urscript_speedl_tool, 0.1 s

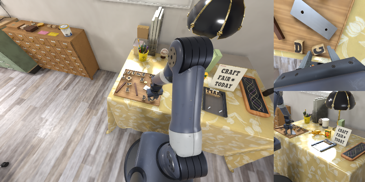R 126 712 405, 0 100 0, 98 0 22, 54. Base. Camera 751, 0 83 56, 100 0 0

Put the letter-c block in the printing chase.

speedl(in_tool([-0.001, -0.005, 0.017, 0.00, 0.00, 0.00]), a=5)
rq_move(130)
set_base([0.000, 0.000, 0.00])
